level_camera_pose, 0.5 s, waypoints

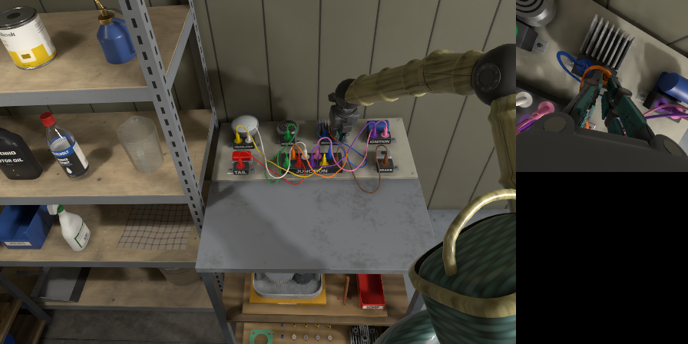R 190 958 1038, -5 95 31, 99 1 12, 11. Base. Camera 1845, -6 73 68, 100 9 0
R548739509495595531599501512011 B500500500

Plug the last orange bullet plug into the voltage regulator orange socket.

R547727506494595531599502512028
